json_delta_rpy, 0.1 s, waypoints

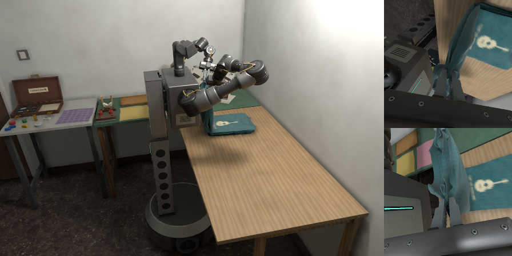R 258 59 348, -19 58 -79, 97 -1 -24, 8. L 276 266 348, -29 -54 -79, 96 -16 -24, 7. Base. Camera -197 -1661 1044, 16 86 -48, 98 -20 -4

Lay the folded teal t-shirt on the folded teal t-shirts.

{"right": {"position": {"x": 5.8, "y": -0.7, "z": -11.5}, "rotation": {"roll": 0.6, "pitch": -0.1, "yaw": 0.0}, "grip": 0.08}, "left": {"position": {"x": 5.2, "y": -0.6, "z": -11.4}, "rotation": {"roll": 0.2, "pitch": -0.2, "yaw": 0.3}, "grip": 0.07}, "base": {"forward": 0.2, "left": 0.0, "turn_left": 0.0}}
